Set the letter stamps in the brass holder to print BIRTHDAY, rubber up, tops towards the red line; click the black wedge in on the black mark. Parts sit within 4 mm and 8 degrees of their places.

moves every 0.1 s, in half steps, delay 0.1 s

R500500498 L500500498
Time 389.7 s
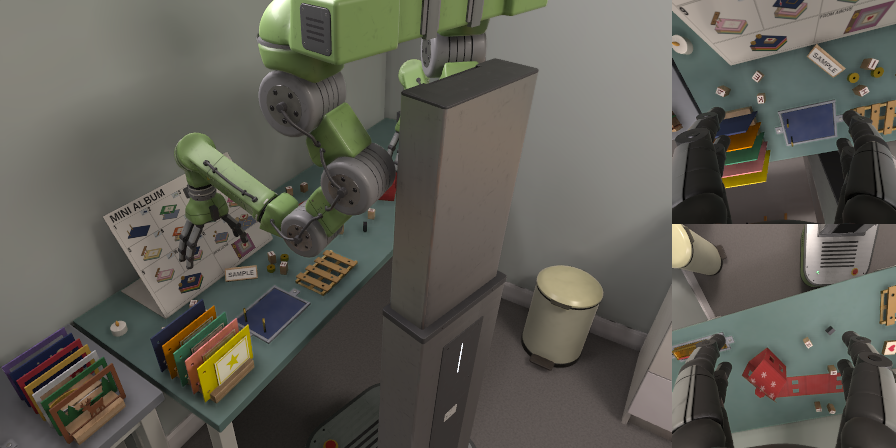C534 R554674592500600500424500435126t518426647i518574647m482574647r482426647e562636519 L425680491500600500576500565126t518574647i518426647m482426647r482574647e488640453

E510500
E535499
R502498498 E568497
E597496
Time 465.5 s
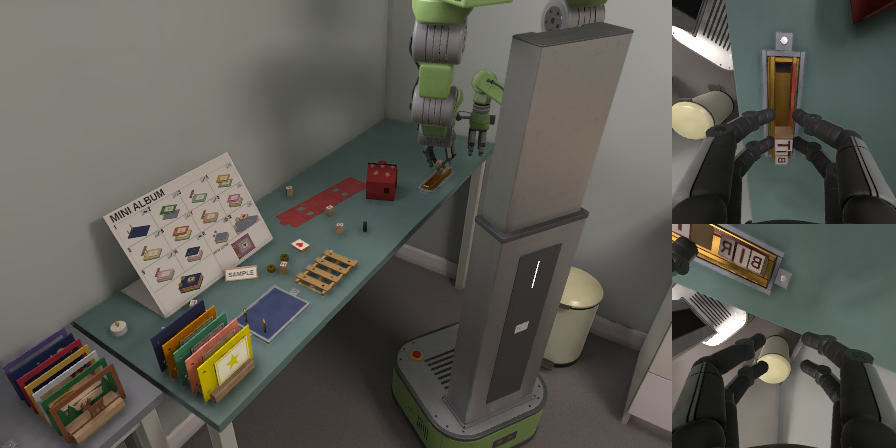C534 R627708674500600500518500598039t518473646i518528647m482527647r482473647e647638599 L590713656495600503418495557017t518516647i518483647m482483647r482517647e571646580

L500516500
L499520502
L500522500
L500520500r500493498
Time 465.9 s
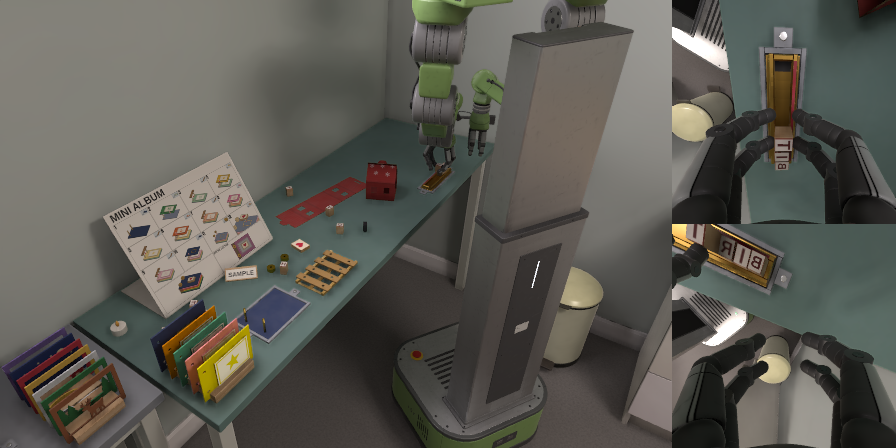C534 R627708674500600500518500598039t518473646i518528647m482527647r482473647e647638599 L590717656495600503418495558017t518516647i518483647m482483647r482517647e571646581

L501518498m500507498
L501514498
L499512497
L499508497
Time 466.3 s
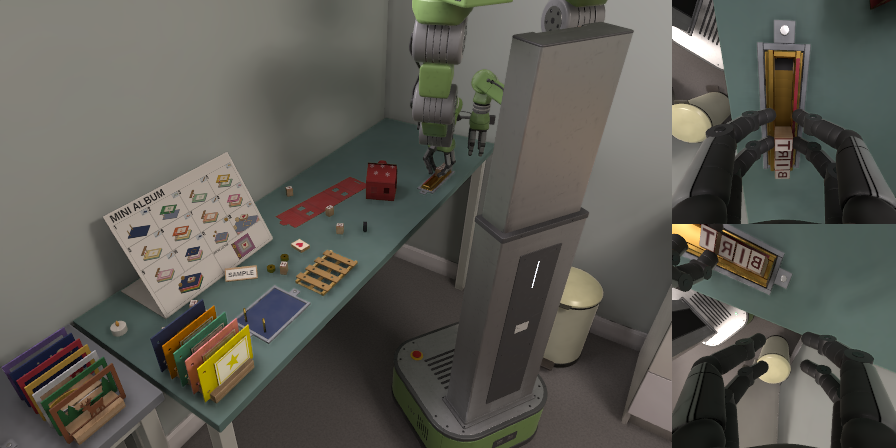C534 R628708674500600500518500598039t518473646i518528647m482527647r482473647e647638599 L591721656495600503418495558017t518516647i518483647m482483647r482517647e571647582

L498504499
L498502499
hold
L499500497
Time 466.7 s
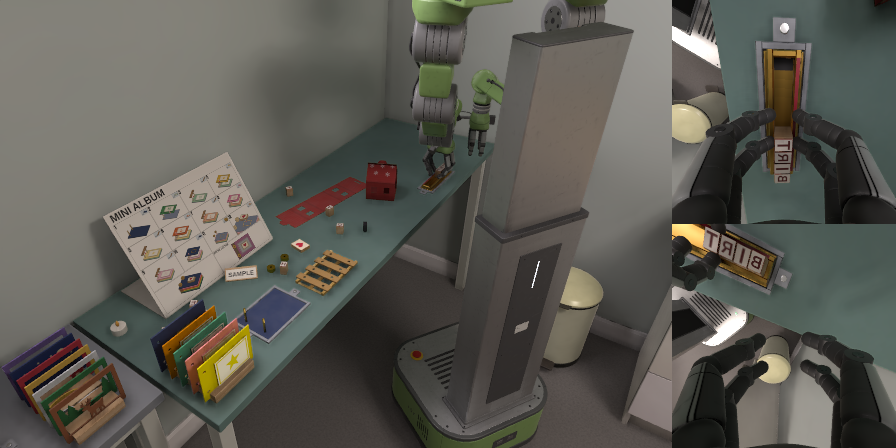C534 R628708674500600500518500598039t518473646i518528647m482527647r482473647e647638599 L591722656495600503418495558017t518516647i518483647m482483647r482517647e571647582

hold
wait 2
Lt500506500i500495500m500502499r500500499
Lt500507500i500494500m500500499r500502499
Lm500499499r500502499
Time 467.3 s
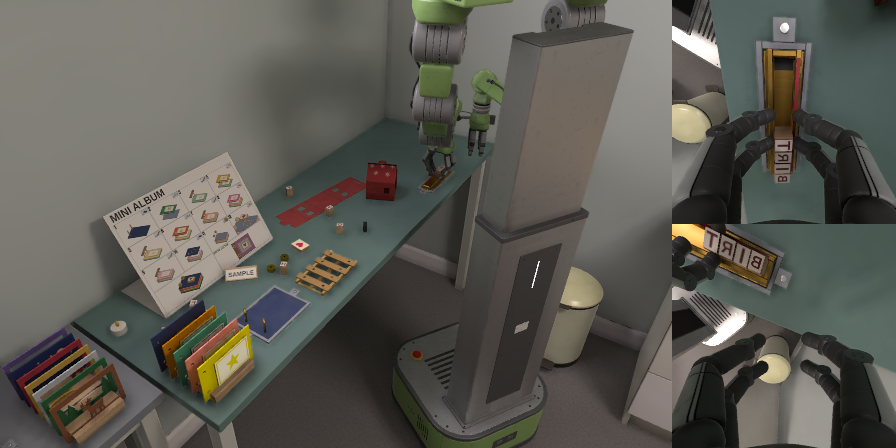C534 R628708674500600500518500598039t518473646i518528647m482527647r482473647e647638599 L591722656495600503418495558022t518519647i518481647m482482647r482518646e571647582

Lt500502500m500498499r500503499
Lm500497499r500503500
Lm500497500r500504501
Lm500497501
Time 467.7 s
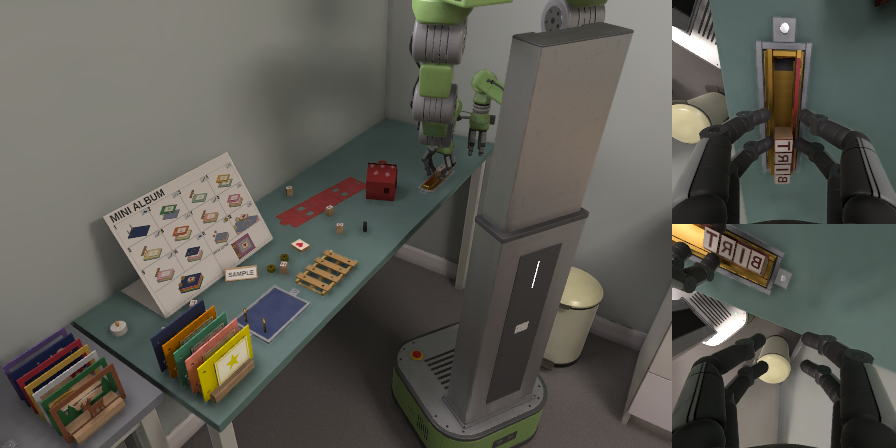C534 R627708674500600500518500598039t518473646i518528647m482527647r482473647e647638599 L591722656495600503418495558030t518523647i518477647m482480645r482521646e571647582

hold
Lm500498501
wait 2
L499492497t500504500i500495500m500495500r500505500
L499486497
L501474498
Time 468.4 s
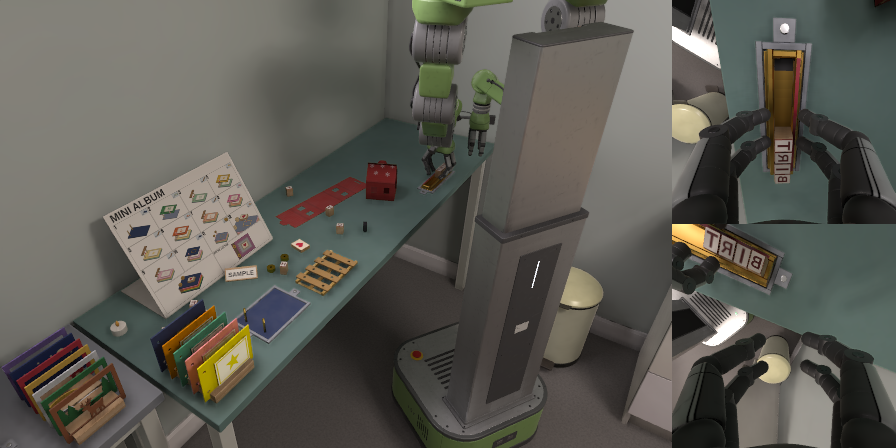C534 R627708674500600500518500598039t518473646i518528647m482527647r482473647e647638599 L591720656495600503418495558036t518526647i518474647m482474647r482526647e571647581

L497460496
L486450493
L466444487
L436442477
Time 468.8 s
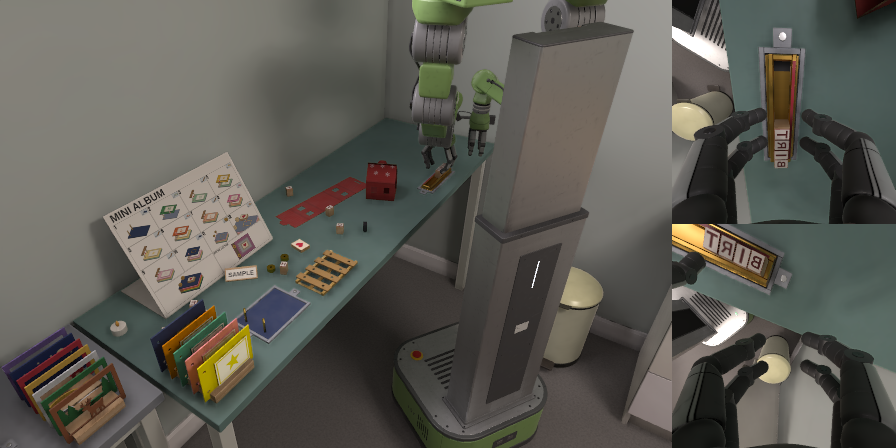C534 R628708674500600500518500598039t518473646i518528647m482527647r482473647e647638599 L589712656495600503418495558039t518527647i518472647m482472647r482528647e569646579

L410442466
L396442462
L392442462
L390444461
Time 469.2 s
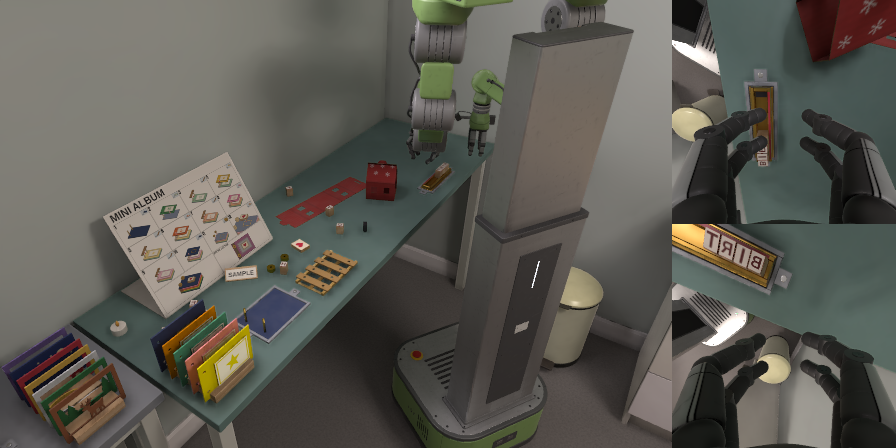C534 R627708674500600500518500598039t518473646i518528647m482527647r482473647e647638599 L570699649496600504418495558039t518527647i518472647m482472647r482528647e562646570

L390446461
L389456458
L386468454
L385484449
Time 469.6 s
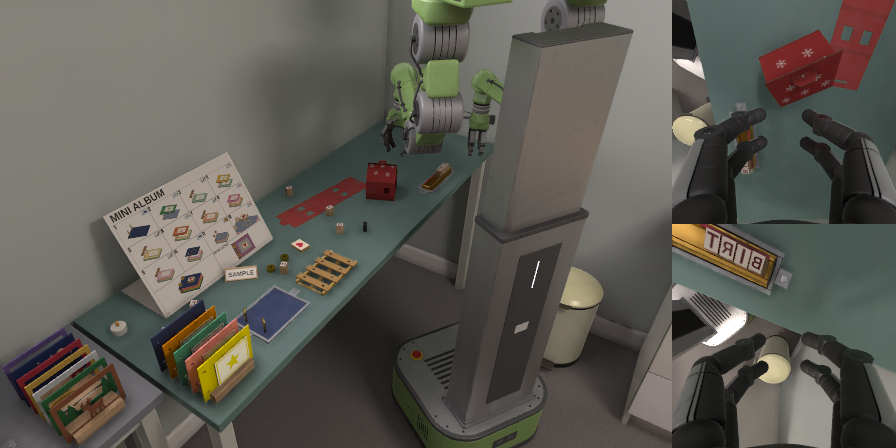C534 R627708674500600500518500598039t518473646i518528647m482527647r482473647e647638600 L546689641496600504418495558039t518527647i518472647m482472647r482528647e557644563

L384496446
L385506443
L388514437499502502500
L397526429497510501500
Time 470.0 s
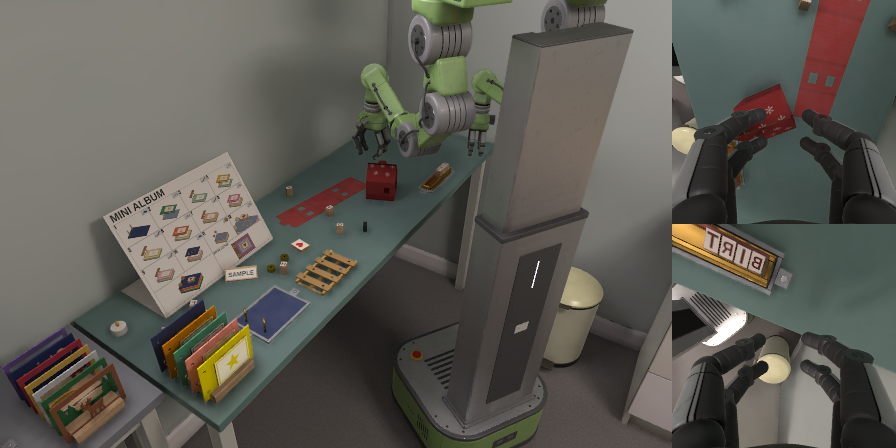C534 R627708674500600500518500598039t518473646i518528647m482527647r482473647e647638600 L521688630496600503418495558039t518527647i518472647m482472647r482528647e554644558

L409538419495518502500
L420542409494526504500
L427542403494532504500
L434538400492538503500
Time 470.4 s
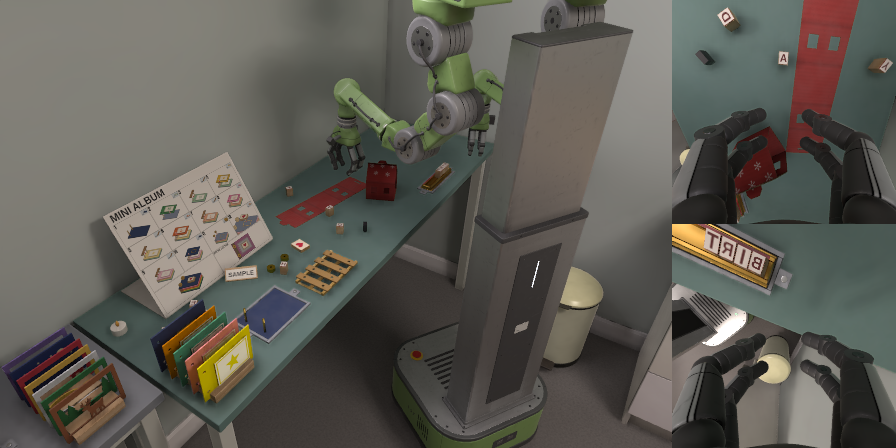C534 R627708674500600500518500598039t518473646i518528647m482527647r482473647e647638600 L500697610496600501430497572039t518527647i518472647m482472647r482528647e554645552

L436534396490542502500
L437530397489544504500
L437530397491544504500
L438530395490546506500
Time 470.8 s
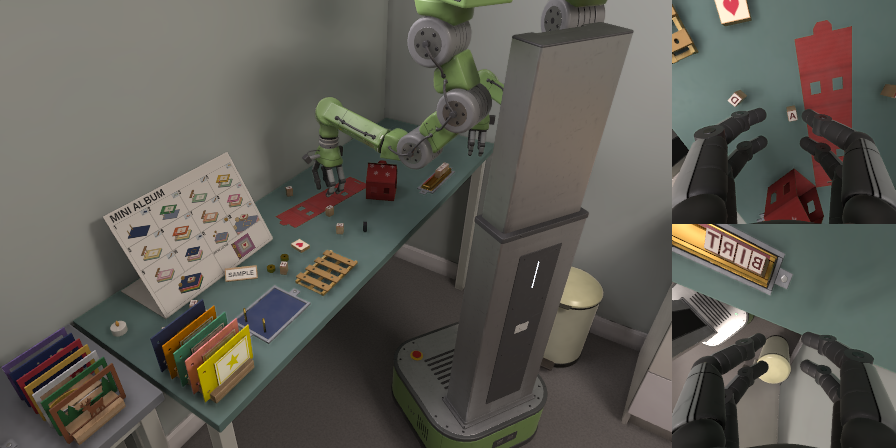C534 R627708674500600500518500598039t518473646i518528647m482527647r482473647e647638600 L488703591495600497453501588039t518527647i518472647m482472647r482528647e555645549

L441528394490546506500
L442526393490546506500
L440522392492544507500
L443520391492542507500
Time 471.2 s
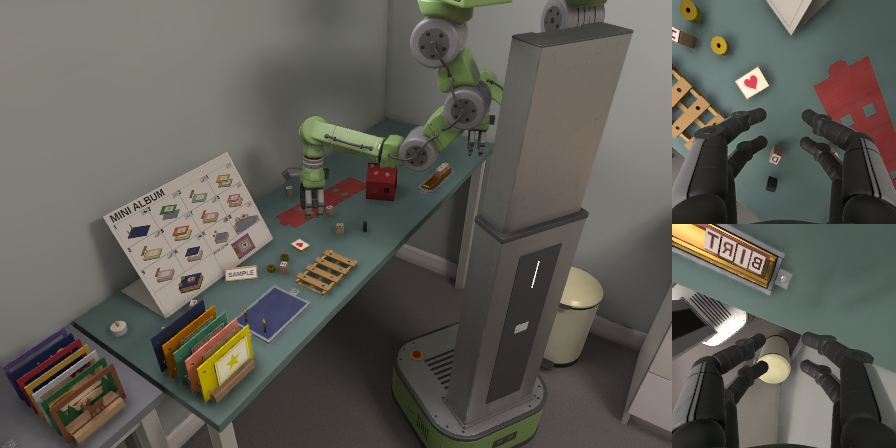C534 R627708674500600500518500598039t518473646i518528647m482527647r482473647e647638600 L475709568490599494484505599039t518527647i518472647m482472647r482528647e554645548

L446518388494540508500
L448516389494536508500
L452514395495528506500
L461510413496520504500
